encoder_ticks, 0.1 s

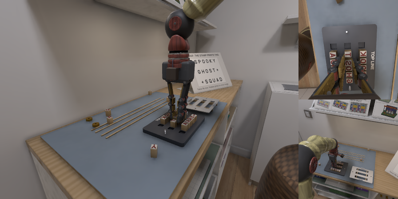R joints -32 -9 32 106 0 50 -81, 405 232 61, 0 0 -100, 92 38 0, 17. Torso joints 91. Camera 68 533 261, 83 -47 -31, -50 -86 -3
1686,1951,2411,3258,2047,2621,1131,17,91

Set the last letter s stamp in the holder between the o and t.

1687,1954,2414,3259,2047,2614,1131,12,91
